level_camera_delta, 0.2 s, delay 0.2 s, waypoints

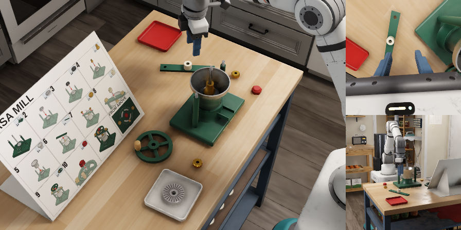R 57 972 1082, -1 100 0, 28 1 -96, 48. Base. Camera 1116, 0 77 64, 100 0 0

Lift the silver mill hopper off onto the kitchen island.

R521411427499463499519
